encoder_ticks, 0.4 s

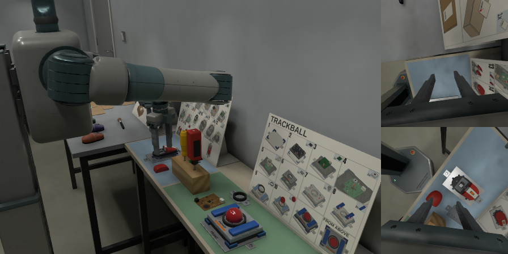R joints 79 -1 -103 103 76 -80 -13, 429 133 79, 1 0 -100, 87 50 1, 74. L joints 59 64 -77 114 -108 82 140, 501 381 72, 0 0 -100, 100 0 0, 60. Torso joints 775. Base. Camera -13 -1050 656, 41 84 -36, 89 -45 -3
2949,2031,879,3219,2910,1134,1900,74,2724,2781,1177,3348,822,2983,3636,60,775,0,0,2048

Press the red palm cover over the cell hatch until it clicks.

2902,2073,873,3295,2852,1108,2247,74,2725,2781,1178,3348,823,2983,3636,60,774,0,0,2048
